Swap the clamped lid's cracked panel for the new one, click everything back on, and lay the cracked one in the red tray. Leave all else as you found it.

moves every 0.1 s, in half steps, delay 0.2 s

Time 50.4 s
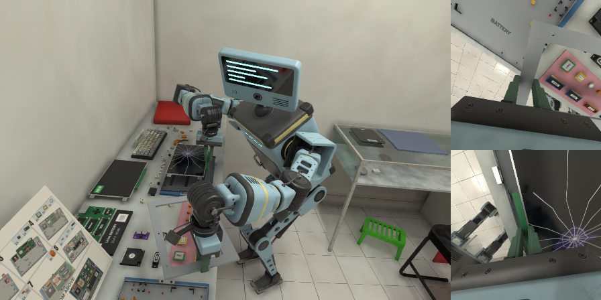C529 R493663532500600499400500504011e458615602 L498660381500600500464500593026e559625424

R462496604e502512619
R462498604502498501500
R462498604502496501500
R464500605
R463500607502498501500
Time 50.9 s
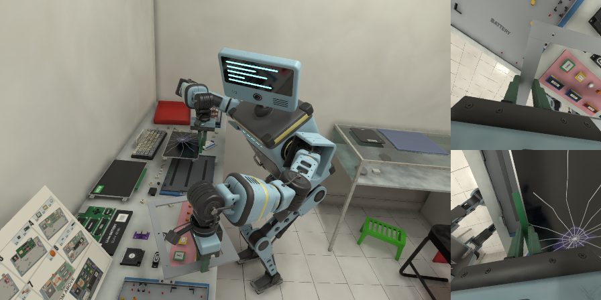C529 R484661557500600499400500501011e458618628 L498660382500600500464500593026e559625424

R462498604502496501500e549524615
R460498604e560522612
R460498604501498503500
R462498604501498503500
R462498604
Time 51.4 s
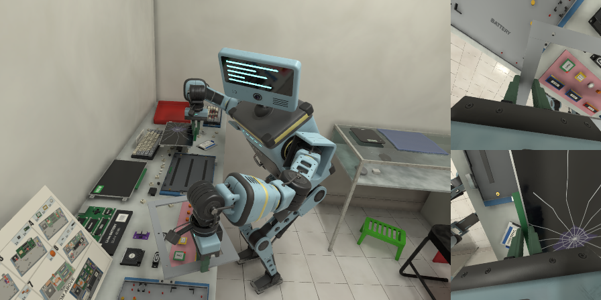C529 R474662585501600499400501498011e470625660 L498659382500600500464500593026e559625424

R462498604502498501500
R462498604502496501500
R462498604
R460498604501498503500
R460500604501498503500
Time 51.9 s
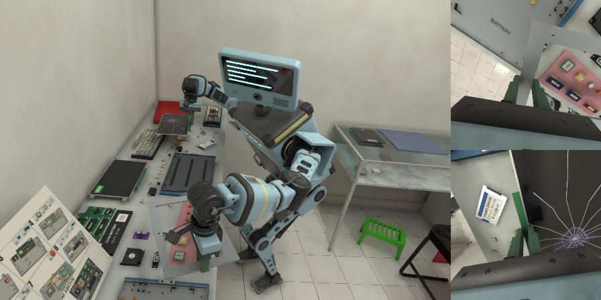C529 R465661614500600500400500495011e490633681 L498660382500600500464500593026e559625424

R461498602501496503500e549516527
R463498598e540516519
R470498577e526512511
R481498553502498501500
R489498526
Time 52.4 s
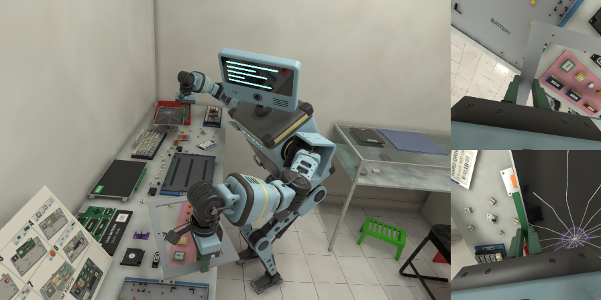C529 R455662642500600499400500493011e506638690 L498660382500600500464500593026e559625424

hold
R498498499
hold
hold
hold
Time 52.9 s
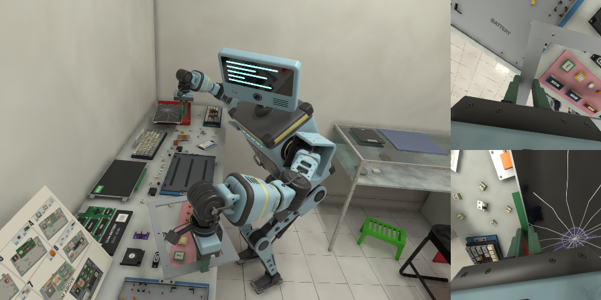C529 R452661649500600500400500492011e508639690 L498660382500600500464500593026e559625424

hold
hold
hold
R498498499
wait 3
R499500522
R497502548
R494504574e538494514 Le501500498
